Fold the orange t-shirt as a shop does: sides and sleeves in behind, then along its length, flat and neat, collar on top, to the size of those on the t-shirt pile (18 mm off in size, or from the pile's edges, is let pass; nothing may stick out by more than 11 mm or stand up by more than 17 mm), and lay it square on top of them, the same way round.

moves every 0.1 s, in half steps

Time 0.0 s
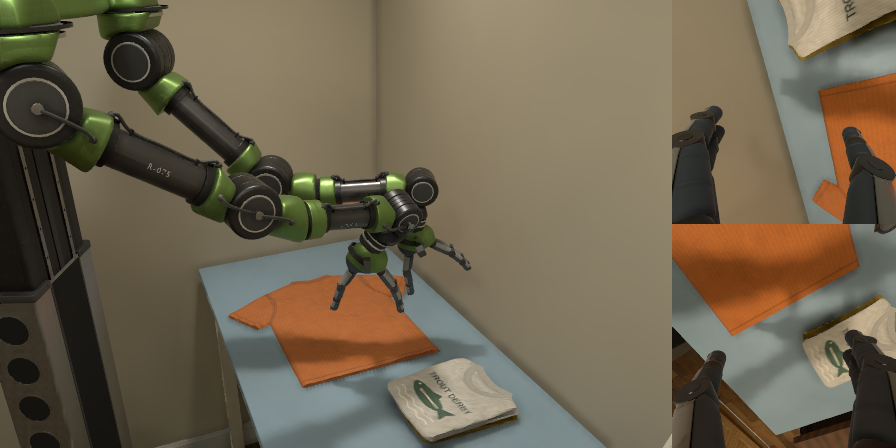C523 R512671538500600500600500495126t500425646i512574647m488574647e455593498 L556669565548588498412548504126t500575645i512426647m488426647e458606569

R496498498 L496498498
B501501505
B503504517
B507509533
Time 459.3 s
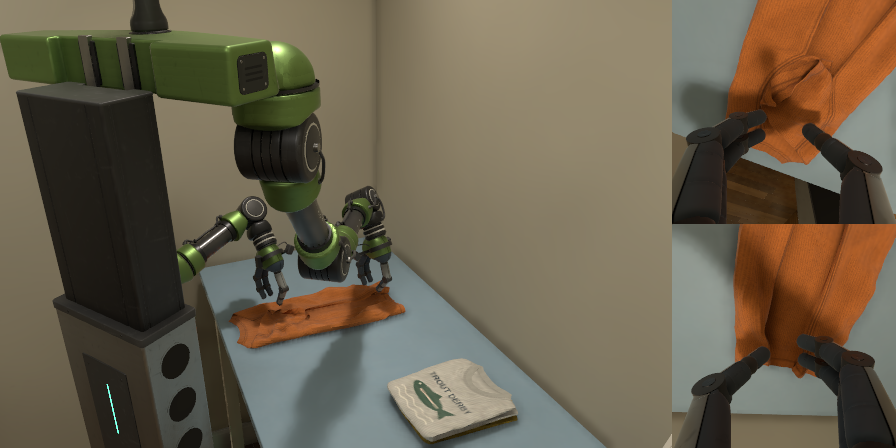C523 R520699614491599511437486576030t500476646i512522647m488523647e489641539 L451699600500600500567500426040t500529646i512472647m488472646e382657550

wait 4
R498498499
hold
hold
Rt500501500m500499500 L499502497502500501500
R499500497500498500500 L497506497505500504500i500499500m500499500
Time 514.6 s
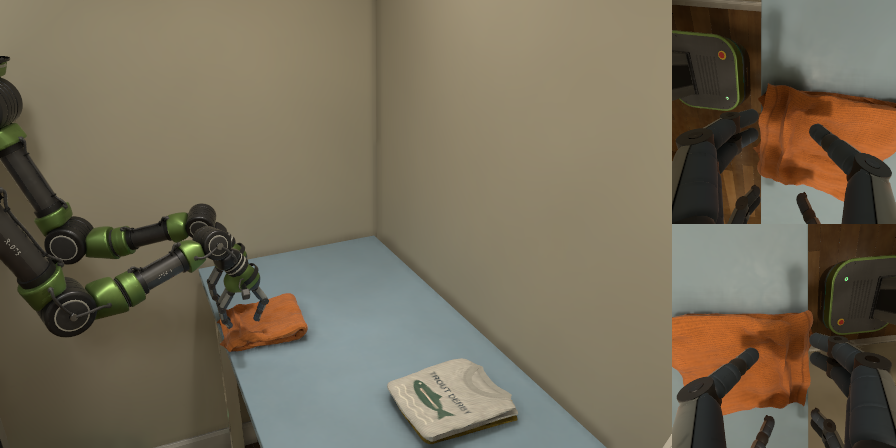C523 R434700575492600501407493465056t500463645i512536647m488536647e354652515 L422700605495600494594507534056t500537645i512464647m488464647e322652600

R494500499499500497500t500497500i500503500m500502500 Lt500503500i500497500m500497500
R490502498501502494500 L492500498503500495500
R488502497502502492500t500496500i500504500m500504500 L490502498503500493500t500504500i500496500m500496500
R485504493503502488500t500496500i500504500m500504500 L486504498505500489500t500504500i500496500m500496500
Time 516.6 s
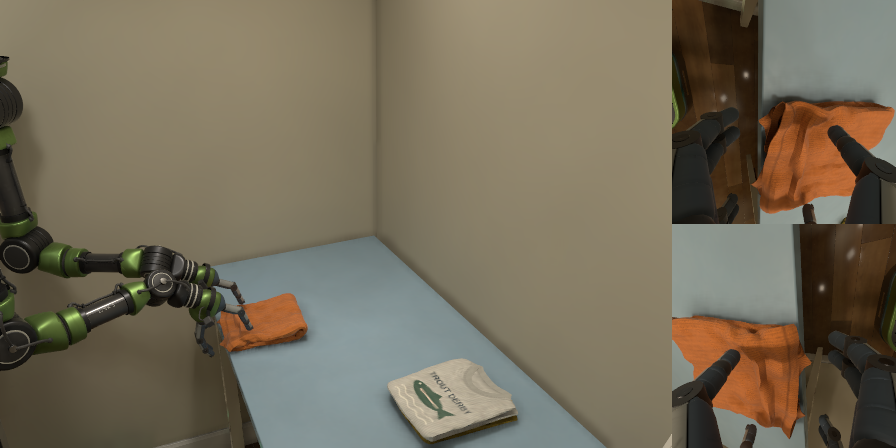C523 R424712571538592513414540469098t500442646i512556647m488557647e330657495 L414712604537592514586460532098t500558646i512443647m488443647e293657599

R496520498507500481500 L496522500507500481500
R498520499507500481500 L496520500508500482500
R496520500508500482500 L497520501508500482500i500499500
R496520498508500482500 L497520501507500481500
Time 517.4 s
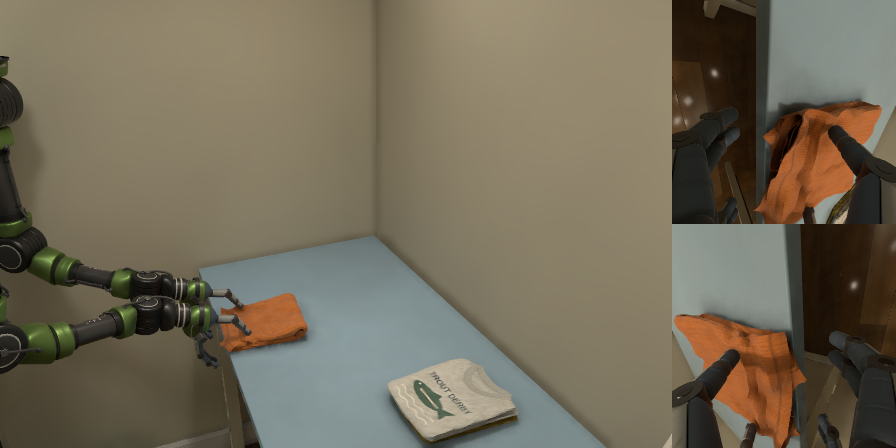C523 R424719571556581520424559472098t500442646i512557647m488557647e327657492 L414719604555581521576441528099t500558646i512442647m488443647e289657599

L500506500
R498502499 L500502500502500496500
L498500499
hold
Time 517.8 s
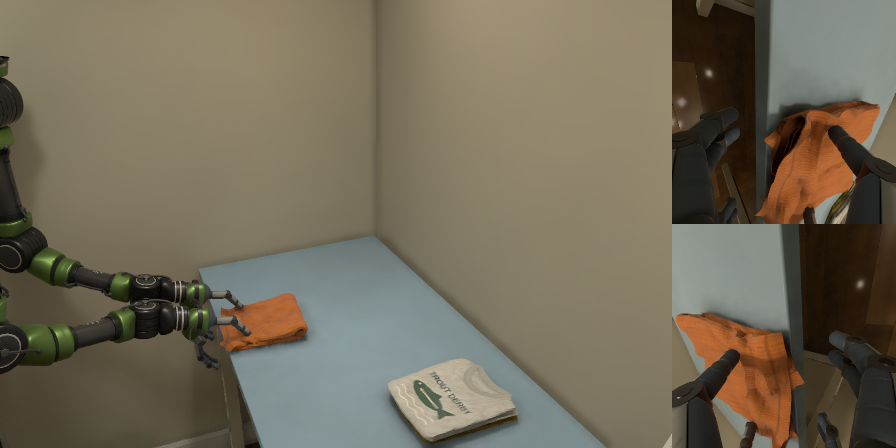C523 R424719571558579521426561473098t500442646i512557647m488557647e327657492 L414719605557579522574439527099t500558646i512442647m488443647e289657599

hold
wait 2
R498496499 L498498499
R496494498 L496496498498500499500
R495492497 L493492497
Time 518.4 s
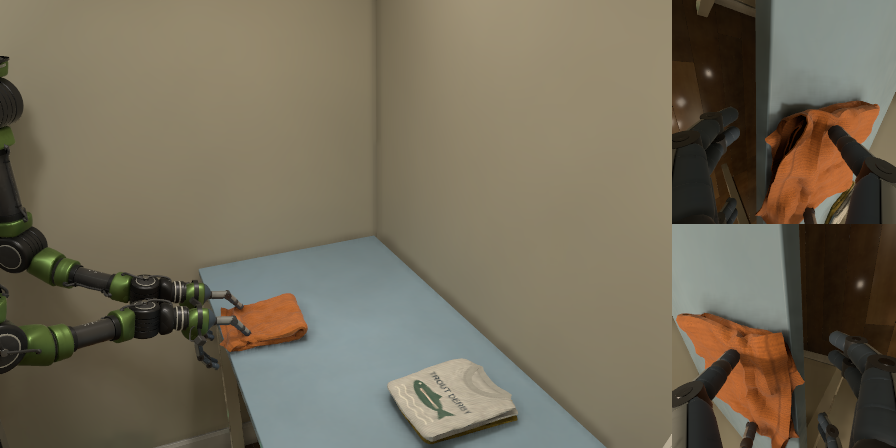C523 R424719571558579521426561473098t500442646i512557647m488557647e327657492 L414719604557579522574439527099t500558646i512442647m488443647e288657599

R491490496499500502500 L491490496497502501500
R489492495 L489490495
R487494494 L487492494
R485496493499500502500 L485496493499500502500
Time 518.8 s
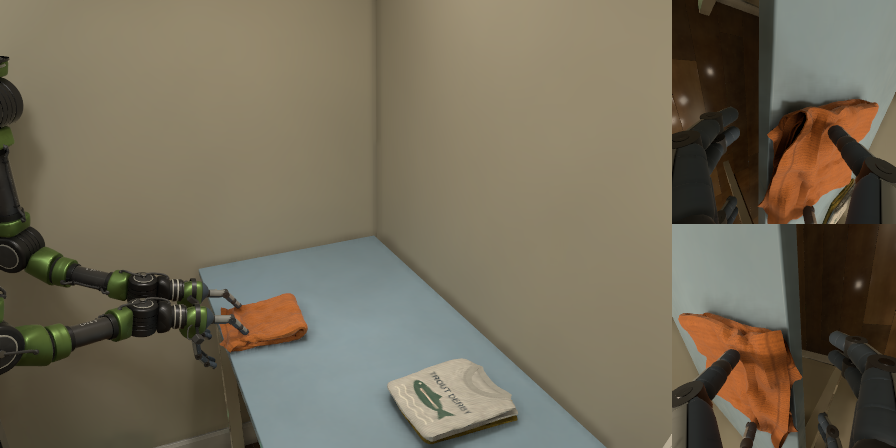C523 R422718570557579520425561473098t500442646i512557647m488557647e326657490 L413718604557579520575439527099t500558646i512442647m488443647e287657599

R484500492 L485498493
R483502494501500503500 L485502495499500502500
R485504495501500503500 L485504495498500504500
R490506498 L488504497
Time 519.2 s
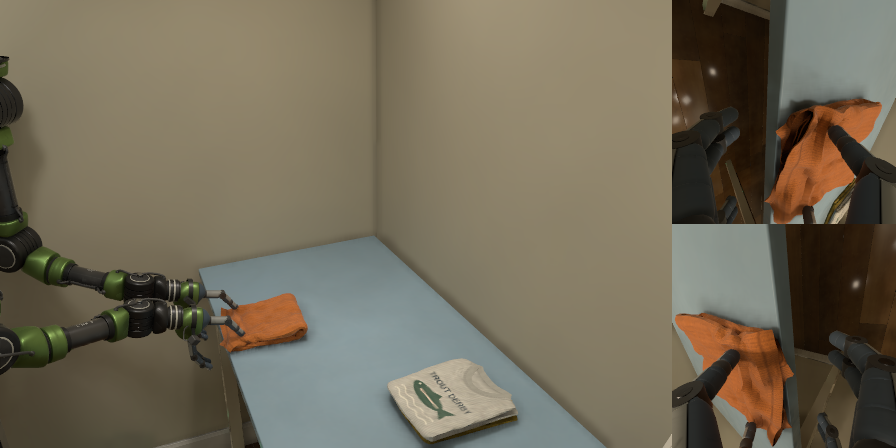C523 R420718569556580520425560473098t500442646i512557647m488557647e324657489 L410718603556580520575440527099t500558646i512442647m488443647e285657600

R495508497498500504500 L495504497
R498510499 L498508499499500502500
R502510501498500504500 L502510501499500502500
R504510502 L504508502
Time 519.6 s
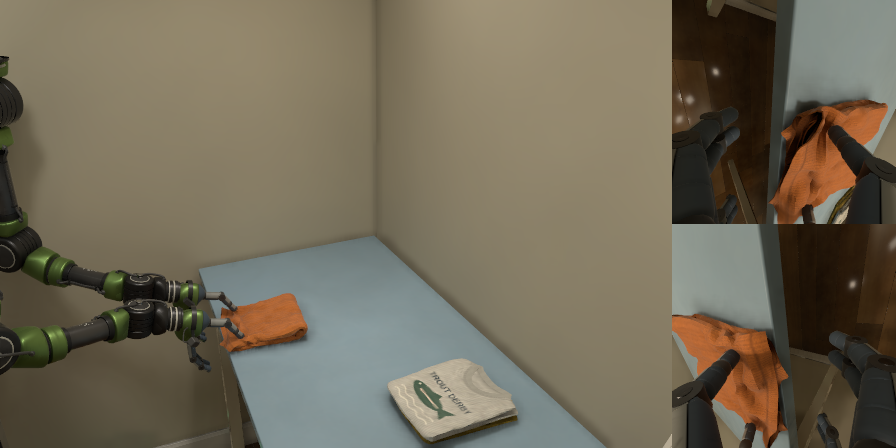C523 R419720569555581520423558472098t500442646i512557647m488557647e325657489 L410720603555581520576442528099t500558646i512442647m488443647e285657600

R504506502 L504506502499500502500
R504504502 L504504502
R505500503 L504502502
R507500503 L505500503
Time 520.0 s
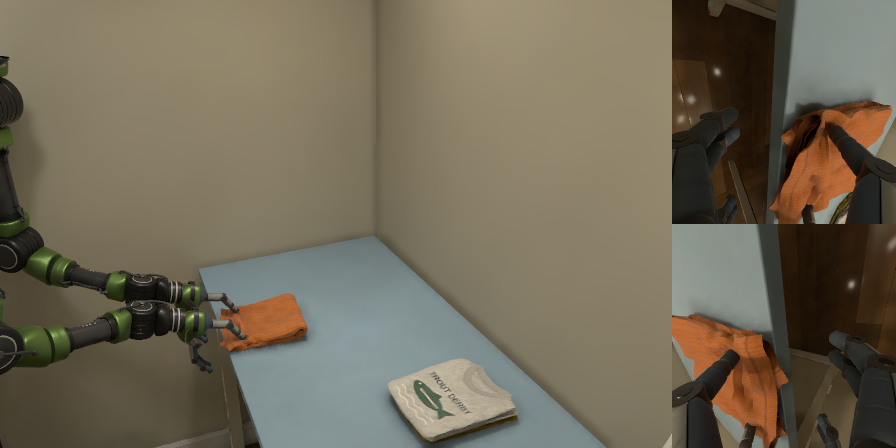C523 R420721570554582520423558472099t500442646i512557647m488557647e326657490 L411721603554582519577442528099t500558646i512442647m488443647e286657600

R507500503 L508500502
R508500502 L508500502
R508500502 L508500502
R510498502 L507500503
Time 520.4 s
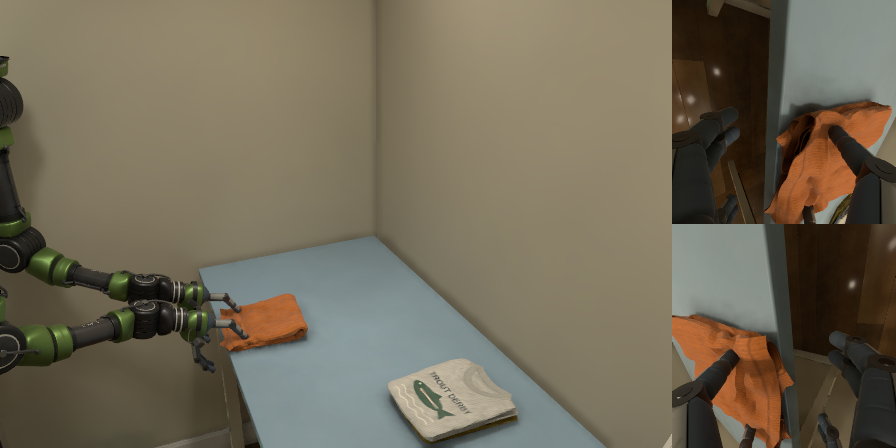C523 R422721570554582520423558472098t500442646i512557647m488557647e326657491 L412721604554582519577443528099t500558646i512442647m488443647e288657599

R509498504 L509500504
R509498504 L507498503
L505498503
R504498502
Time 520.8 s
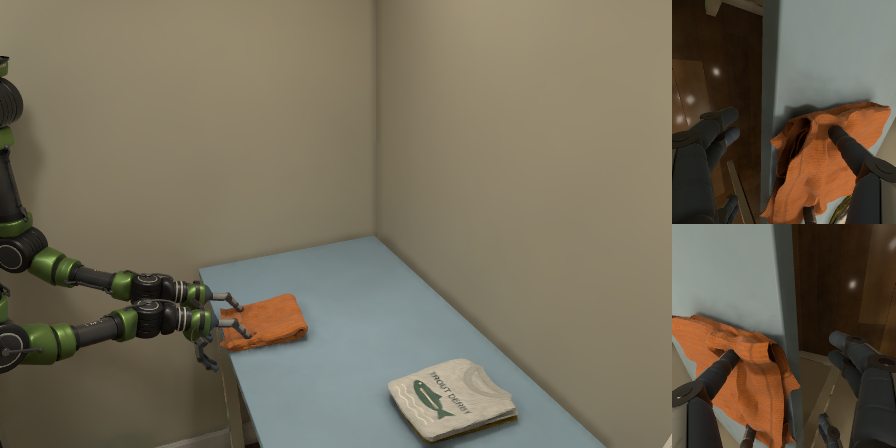C523 R424721571554582520423558472098t500442646i512557647m488557647e327657493 L414721604554582519577443528099t500558646i512442647m488443647e289657599

hold
L500498500
R498500499
hold
L498500499
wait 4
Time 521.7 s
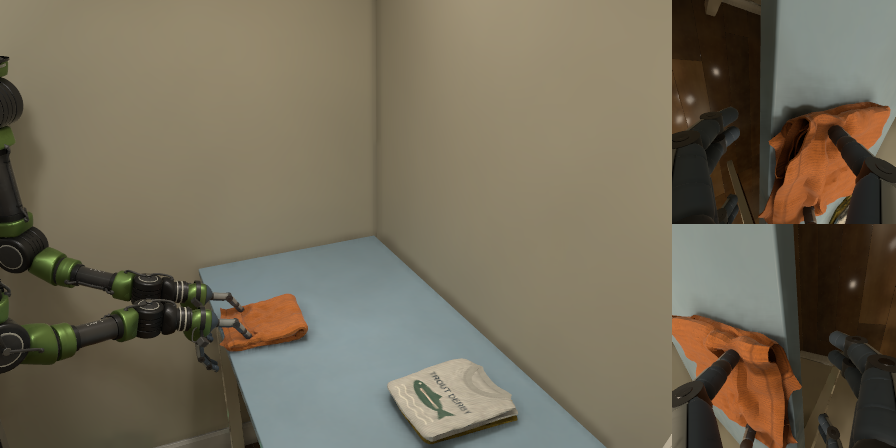C523 R424721571554582520423558472098t500442646i512557647m488557647e328657493 L414721604554582519577443528099t500558646i512442647m488443647e289657599

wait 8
R498500499 L498500499
R498502499 L498502499
R498504499 L498504499
R498504499 L498504499
R498504499 L498504499
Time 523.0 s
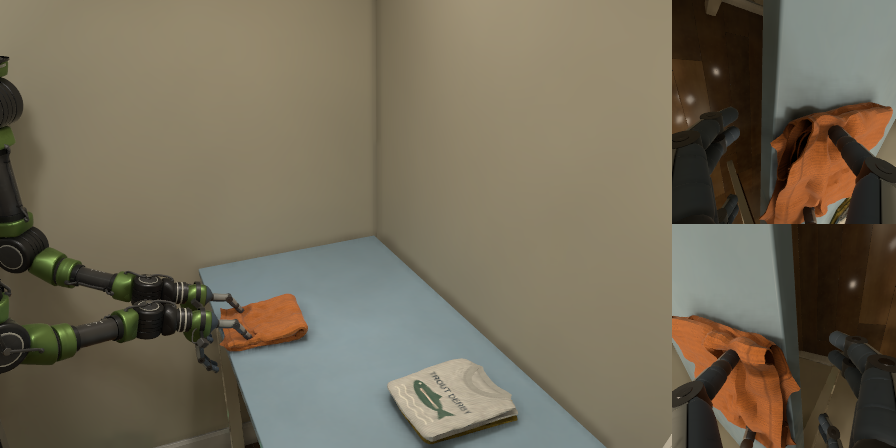C523 R424722571554582520423558472099t500442646i512557647m488557647e328657493 L414722604554582519577443528099t500558645i512442647m488443647e289657599

R498504499 L498504499
R498504499t500499500 L500504500
L500504500500498500500
R498502499
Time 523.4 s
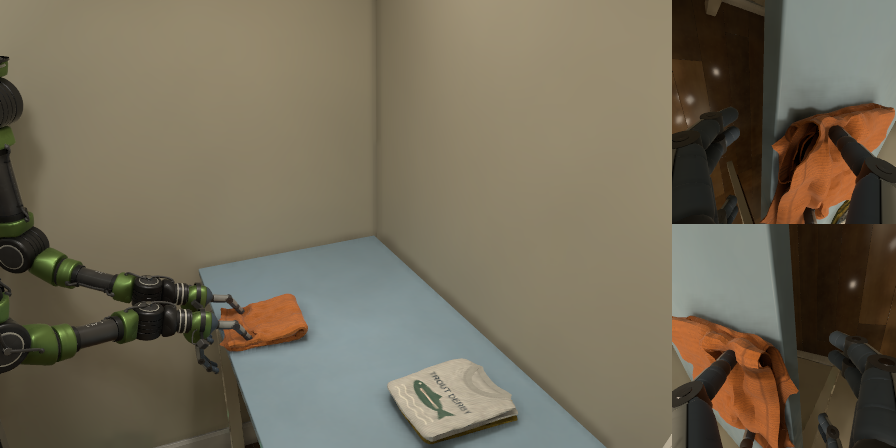C523 R424723571554582520423558472100t500441645i512557647m488557647e328657493 L414723604554582520577442528099t500559645i512442647m488443647e290657599

R498502499500498500500 L498502499
hold
Lt500501500
Rt500501500
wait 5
R498500499500502500500 L498500499502502501500t500499500
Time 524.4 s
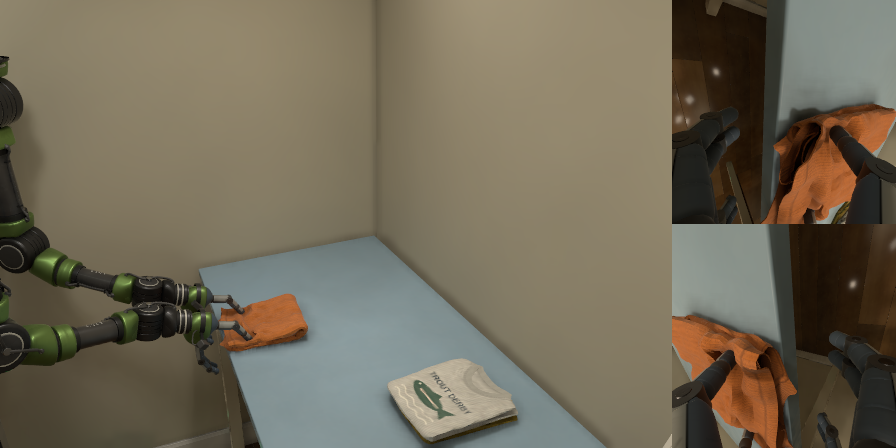C523 R424723571554582520423558471100t500441645i512557647m488557647e328657493 L414723604554582520577443529100t500560645i512442647m488443647e290657599

L496500498503502499500
R496500498501502498500 L495502497
R495502497502500496500 L491502496503500495500
R491504496503500495500 L489504495503500493500
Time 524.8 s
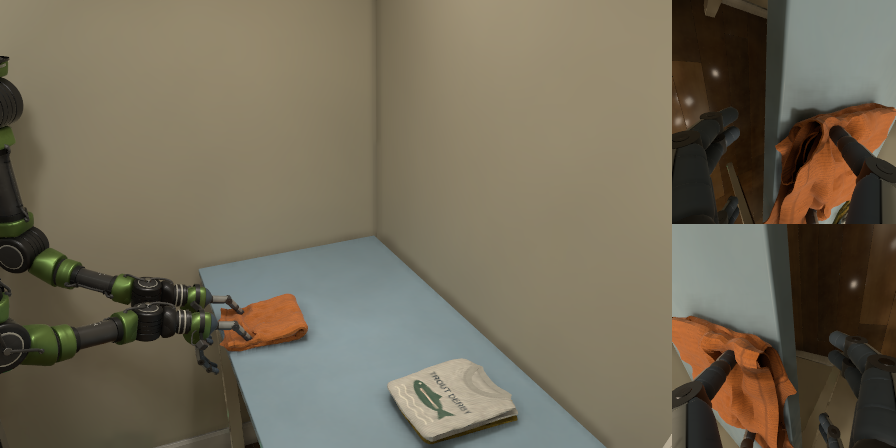C523 R423723571555581520424558472100t500440645i512557647m488557647e328657493 L414723604555581520576441527100t500559645i512442647m488443647e290657599

R489504495503500493500t500502501 L487506494504500491500
R488504497502500490500 L487506494502500490500
R489504495502500490500 L487504494503500488500
R488504497504500491500 L488504497503500488500
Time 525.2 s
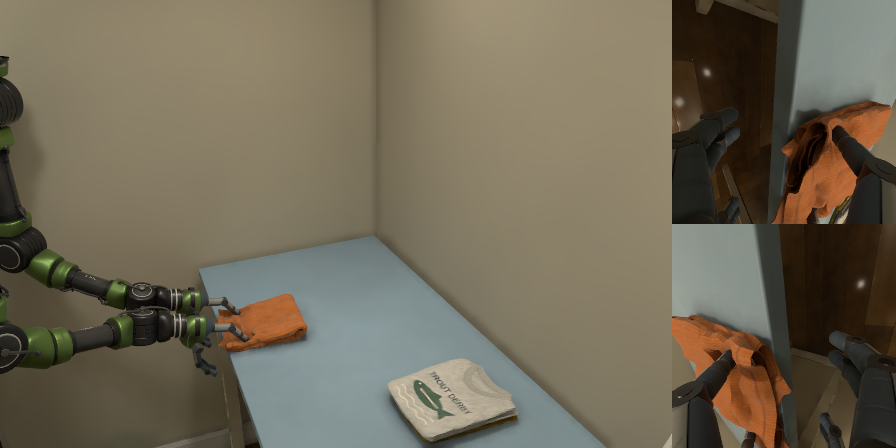C523 R422724570559578521427563473099t500441646i512557647m488557647e327657492 L412724603559577522573437526100t500560645i512442647m488443647e288657599

R489504495504500491500 L488504497505500489500
R489506495505500489500t500501500 L486506496505500489500
R489506495503500488500 L487506494505500489500
R491506496503500488500 L487506494504500486500
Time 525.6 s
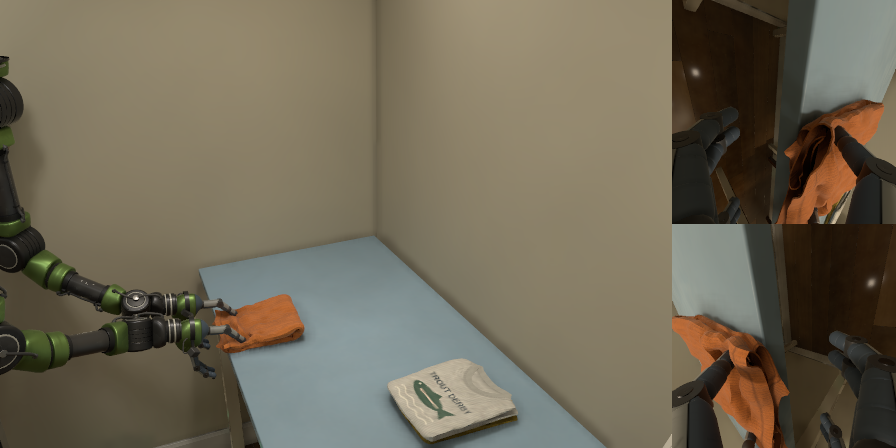C523 R420725570564574523431568475099t500441646i512557647m488557647e326657491 L410725603564573524568431524100t500560645i512442647m488443647e287657600

R490506498505500489500 L489504495504500486500
R490506498506500487500 L489506495504500486500t500498501
R490506498506500487500t500502500 L489506495506500487500
R491506496504500486500 L488506497506500487500
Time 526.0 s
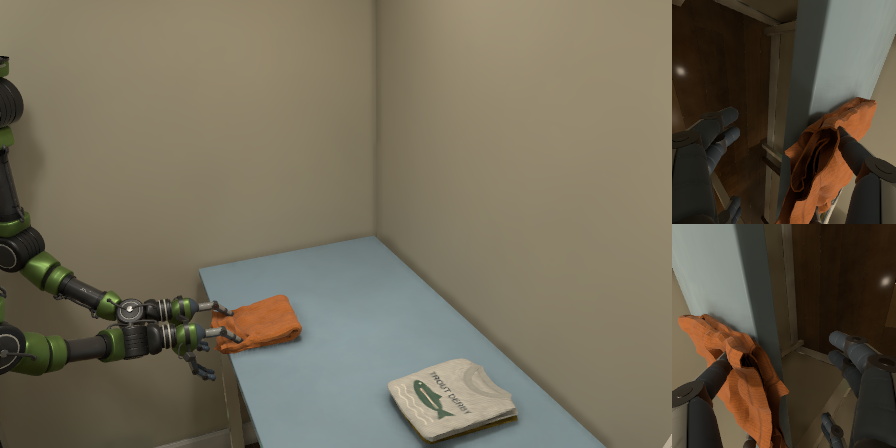C523 R419726569569568525436573477099t500441646i512557647m488557647e326657490 L408726602570567526563426523100t500559646i512442647m488443647e286657600

R491506496504500486500t500502499 L488504497506500487500
R491506496505500485500 L488506497504500486500
R490506498507500485500 L489506495505500485500
R492506498508500484500 L491506496505500485500t500499500
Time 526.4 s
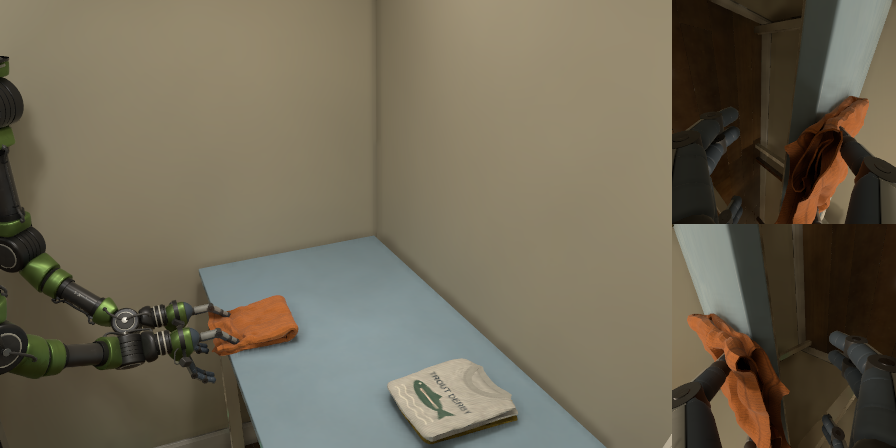C523 R418727569574562527442579479099t500441645i512557647m488557647e327657491 L407727602575560528557420520099t500559646i512442647m488443647e287657600

R493504497508500484500t500501501 L491506496507500485500
R495506497506500483500 L491506496507500485500
R493506497506500483500 L491504496507500485500
R494506499505500485500 L493504497505500485500t500498500
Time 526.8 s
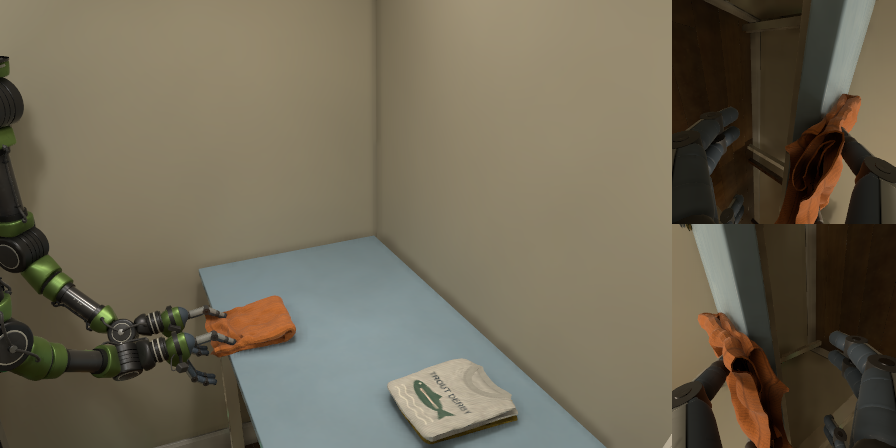C523 R417728568580553529450585482099t500441645i512557647m488557647e329657494 L406728601580552530549415517100t500559646i512442647m488443647e290657599

R494504499506500487500 L493504497504500486500
R496502500505500489500 L495502497502500490500
L496502498503500495500
L496500498502500496500
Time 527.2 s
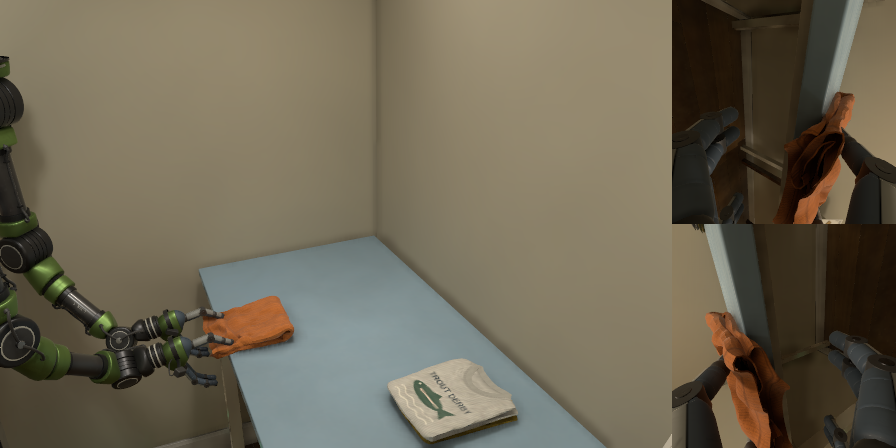C523 R416728568583547530456589484099t500441645i512557647m488557647e330657497 L405728601583546531544411516099t500559646i512442647m488443647e292657599

R498498499501500498500
Lt500499500
hold
R498500499
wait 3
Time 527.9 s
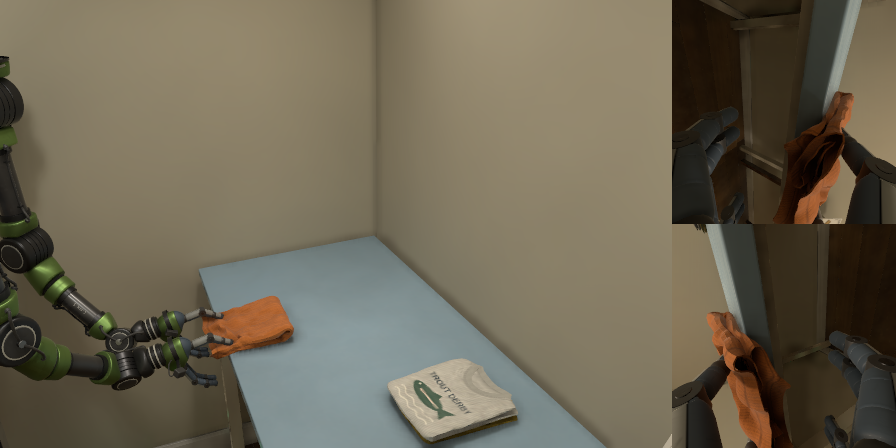C523 R416728568584546530457589485099t500441645i512557647m488557647e331657497 L405728601583546531543411515099t500559645i512442647m488443647e293657598

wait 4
Lt500500499
hold
Rt500501501
hold
Lt500499501
hold
Rt500502500
hold
Rt500501500 Lt500498501
Rt500501500i500499500m500499500 L499498502t500496501i500501500m500501500
Rt500506500i500495500m500496500 L499496502t500493501i500504501m500504501
R501496498t500501500i500499500m500500499 L499496502t500498500i500501500m500501500
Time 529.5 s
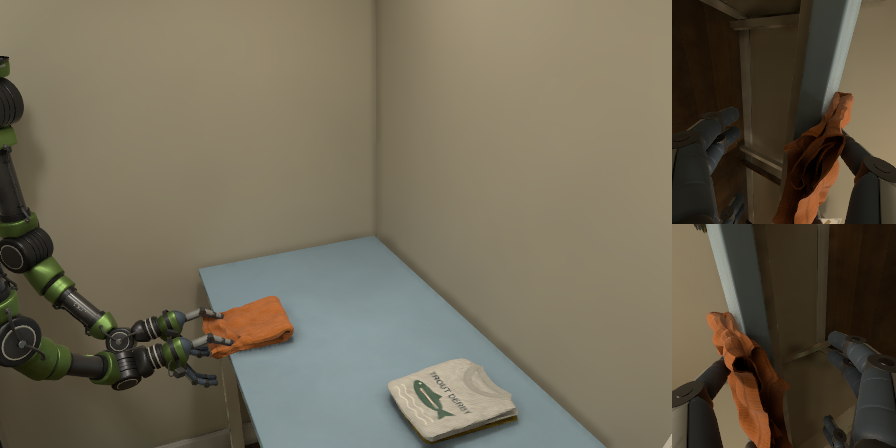C523 R416728568584546530457589485095t500443646i512555647m488555647e331657497 L405728601584546531543411515095t500556646i512444647m488445647e293657598

R501494498t500512501i500492501m500492501 L500494500t500489501i500508501m500508501
R503494499t500503500i500497500m500497500 L502494501t500498499i500502499m500502499
R502492501t500507500i500495500m500495500 L502492501t500497499i500503499m500503499
R502494501t500515500i500490500m500489500 L502494501t500497499i500503499m500502499
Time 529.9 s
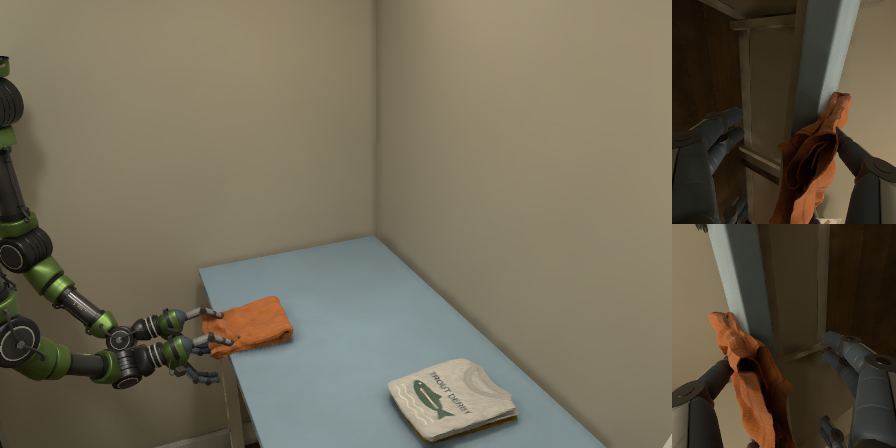C523 R417727568584546530457589484086t500447646i512550647m488551647e330657496 L405727601583546531543411515088t500554645i512448647m488449647e292657599

R502492501t500504499i500498499m500497499 L502492501t500494500i500503500m500503500
R502494501t500499499i500498499m500498499 L502492501t500485500i500510500m500510500
R501494498t500505500i500497500m500497500 L502492501t500495500i500504500m500504500
R502492501t500505500i500498500m500498500 L502492501t500488500i500510500m500510500
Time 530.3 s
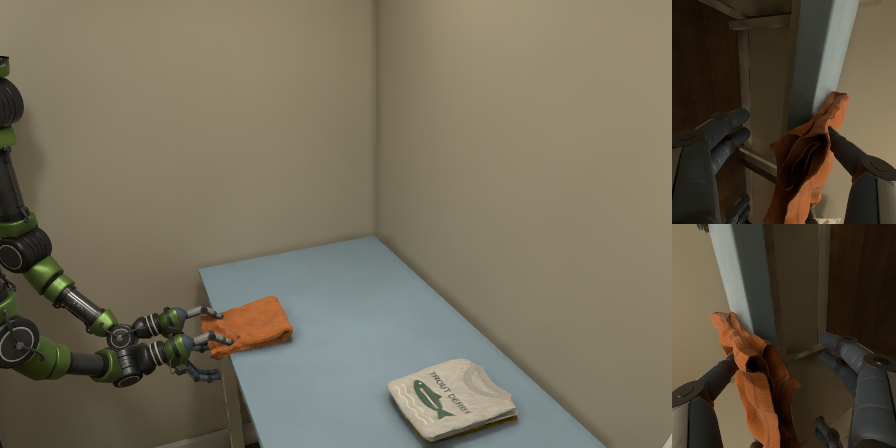C523 R418726569584546530457589485077t500451645i512545647m488545647e330657496 L406726601584546531543411515074t500546645i512455647m488455647e291657599

R502492501t500508500i500495500m500495500 L500494500t500498500i500501500m500501500
R502492501t500515499i500489499m500489499 L502492501t500492500i500506500m500506500
Rt500503500i500498500m500498500 Lt500499500i500501500m500501500
R500494500t500511499i500492499m500492499 L502492501t500497500i500502500m500502500
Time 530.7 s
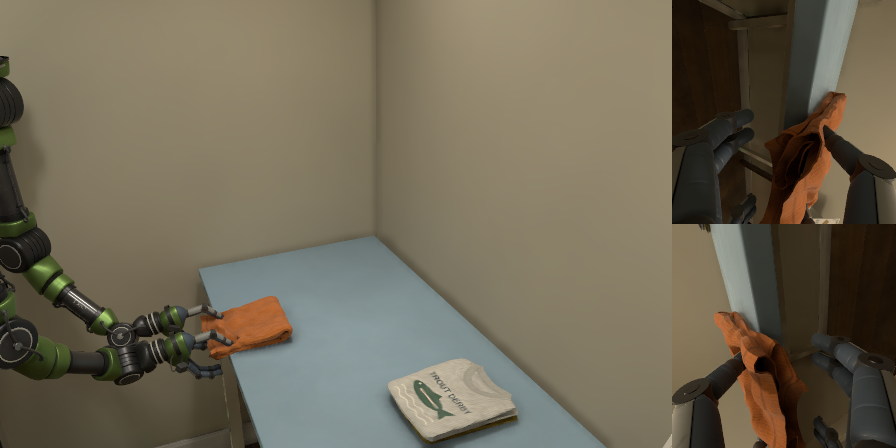C523 R418725569584546530457589485064t500458645i512539646m488539646e330657495 L406725602583546531543411515066t500543645i512459647m488459647e291657599

R500494500t500500501i500499500m500499500 L502494501t500491499i500507499m500507499
R502492501t500504500i500497500m500497500 L502492501t500497500i500502500m500502500
R503494499t500509499i500494500m500494500 L502492501t500488498i500509499m500509499
R502492501t500502500i500499501m500499501 L500492500t500497500i500502500m500502500
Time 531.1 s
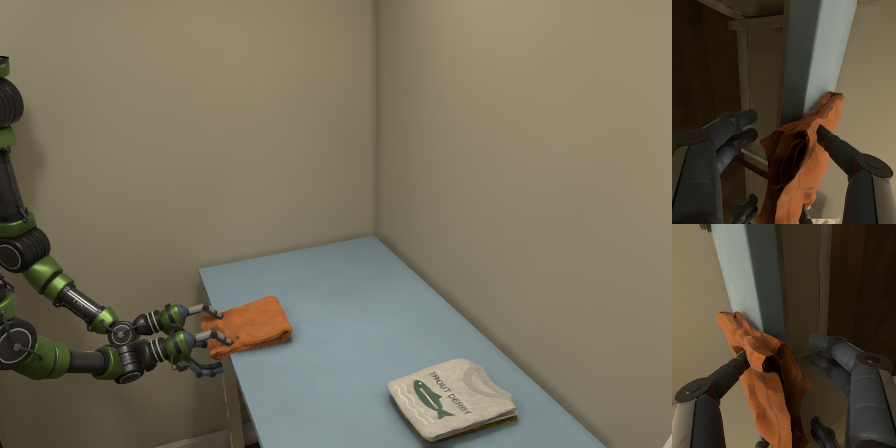C523 R419724569584546530457589485054t500463645i512534646m488534646e329657495 L407724602583546531543411515054t500536645i512465646m488465646e290657599

R502492501t500509499i500493500m500493500 L502492501t500492499i500506499m500506499
R500494500t500504500i500499500m500499500 L500494500t500498501i500502501m500502501
R502492501t500507499i500495499m500495499 L500494500t500493500i500505500m500505500
R500492500499500502500t500514497i500490498m500490498 L500494500499500502500t500497501i500503501m500503501
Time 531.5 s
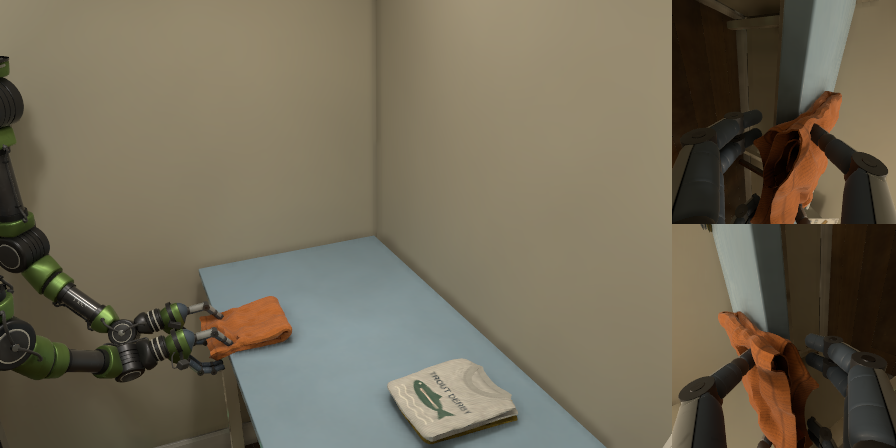C523 R419723569584546530457589484046t500467645i512530646m488530646e329657495 L407723602583546531543411515046t500532645i512469646m488469646e290657599

R500492500t500503500i500498500m500498500 L500492500t500492499i500506499m500506499
R500492500498500504500t500509498i500493499m500493499 L500492500498500504500t500485496i500511498m500511498
R500492500498500504500t500499501i500501501m500501501 L500490500498500504500t500496500i500502500m500502500
R500492500497500505500t500509498i500494499m500494499 L500492500497500505500t500491498i500507499m500507499
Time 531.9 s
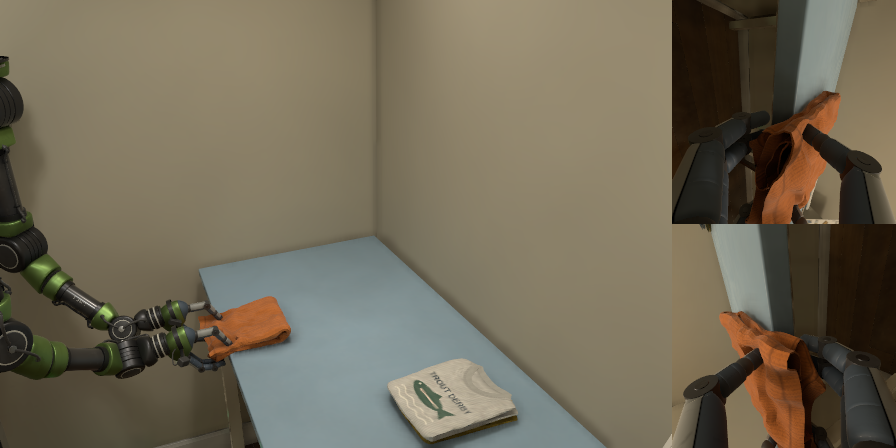C523 R419722569583548530455588484036t500472644i512525646m488525646e328657493 L408722602583548530545412516033t500526644i512476646m488476646e288657600

R500492500497500505500t500518495i500487497m500487497 L500492500497500505500t500485496i500511498m500511498
R500492500497500505500t500527489i500479493m500479493 L502492501497500505500t500476491i500518495m500518495
R500492500497500505500t500524490i500481494m500482494 L500492500497500505500m500515495
R501496498497500507500t500519493i500487496m500487496 L500496500497500507500t500483494i500511497m500511497
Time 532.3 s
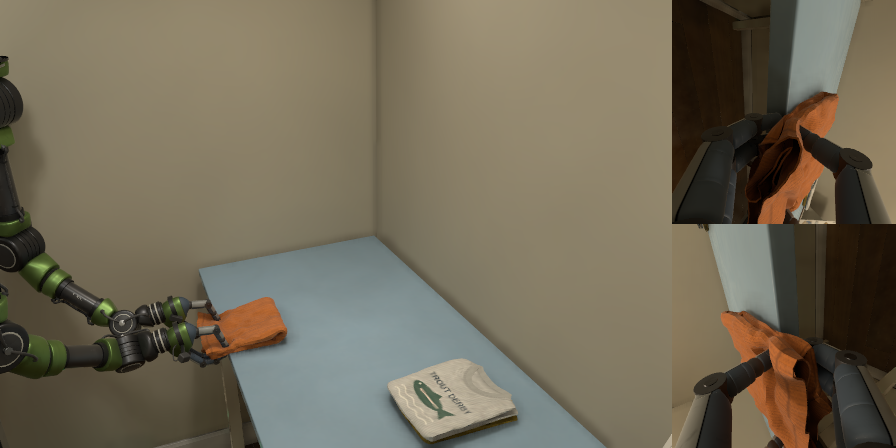C523 R420720570581551529452586483005t500487640i512509641m488509641e327657492 L408720602581550530547414518005t500513641i512490642m488490642e287657600

R501498498497500507500t500512497i500494499m500494500 L497498501498500508500t500490498i500504500m500504500
R501498498497500507500t500512496i500493498m500494499 L500498500498500508500t500491498
R501496498497500507500t500511497i500493499m500494499 L500498500498500508500t500493498i500502500m500503500
R503496499498500508500t500514495i500490497m500491497 L502496501496500509500t500490497i500505499m500506499
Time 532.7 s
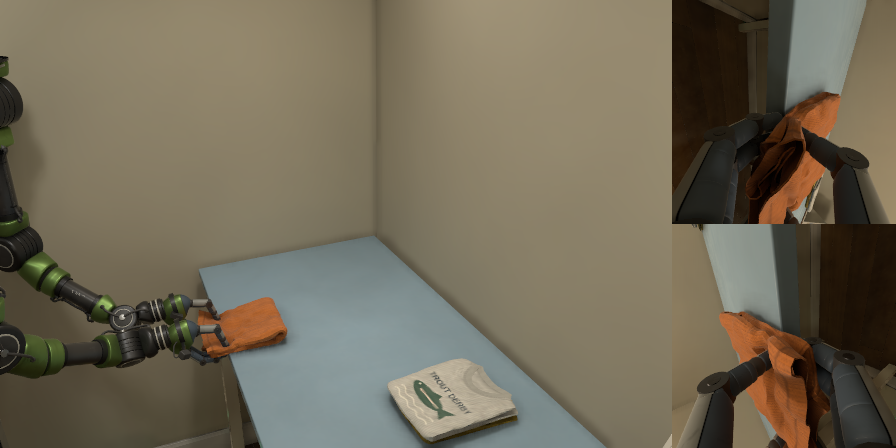C523 R420719570579554528449584481005t500488641i512510643m488509643e326657490 L408719602579554529551416518005t500512642i512490643m488490644e285657600

R503494499498500510500 L501494503496500509500t500491497m500505499
R502494501498500510500t500518492i500487495m500487495 L501494503496500509500t500484493i500511496m500511496
R502494501496500509500i500486495 L500494500496500509500
R502494501496500509500t500519491i500485494m500486494 L500494500496500509500t500483492i500512495m500513495
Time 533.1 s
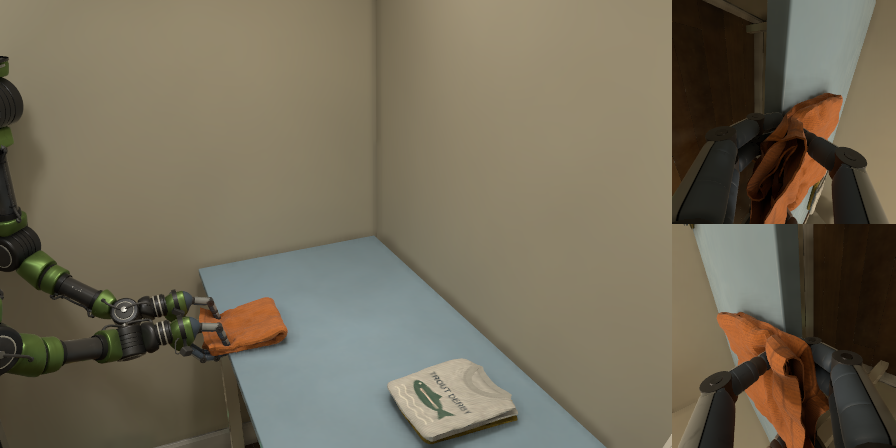C523 R420718570576559527444581480003t500488642i512509644m488509644e325657489 L409718602576559528555419520003t500511642i512491644m488491644e284657601

R500494500497500507500t500520490 L500494500498500508500t500484493i500511496m500511495
Li500512495m500512495
Rt500519491 L500496500499500502500
Ri500486494 Lt500485493i500511496m500511496
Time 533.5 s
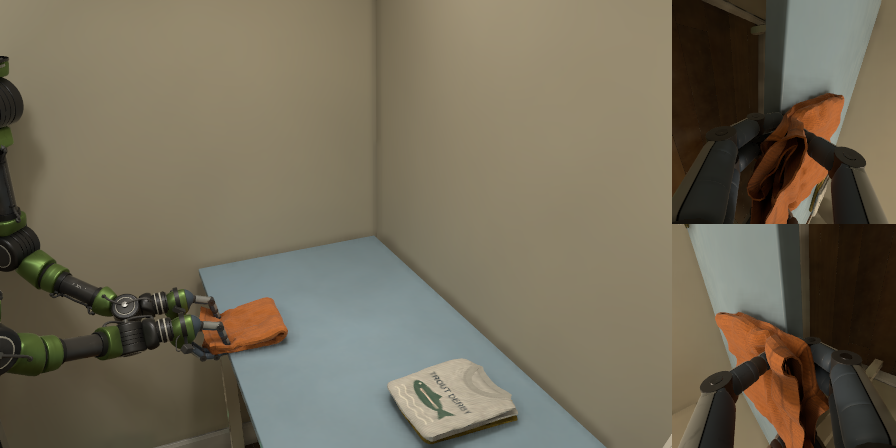C523 R420718570574561527442579479003t500489642i512509644m488509644e325657488 L409718602574561527558421521002t500510642i512491644m488491644e283657601

Rt500518491m500487495 Lt500489495i500508497m500508497
Rt500520490i500485493m500485494 Lt500493498i500505499m500505499
Ri500484493 Lt500497500i500502500m500502500
Rm500485493 Lt500500501i500499501m500500501
Rt500521489 Lt500499500i500501500m500501500
Lt500497499m500502499
Lt500497499m500502499
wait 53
L498500499
R498498499 L496498498
R498496499499500502500 L495496497
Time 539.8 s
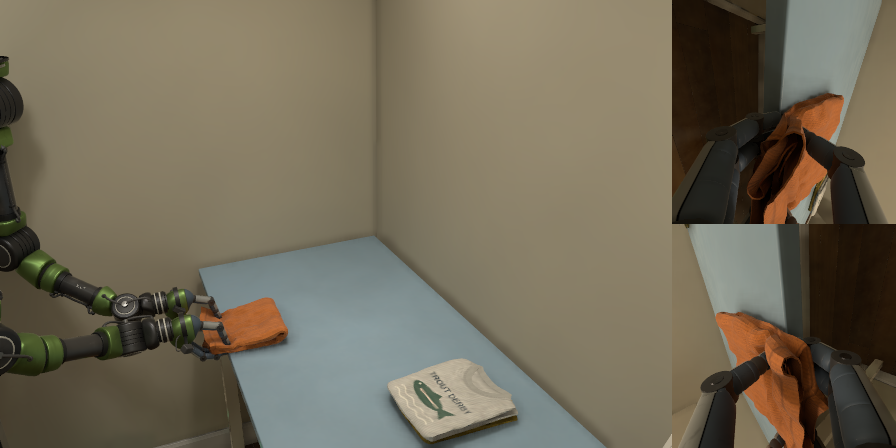C523 R420718570574561527442579479003t500489642i512509644m488509644e325657488 L409717602574561527558421521005t500511644i512489646m488489646e283657601

R496494498 L495494497i500503499m500503499
R496492498 L496492498t500496499
R496490498 L496492498i500504499m500504499
R498490499 L496490498t500494498i500504499m500505499
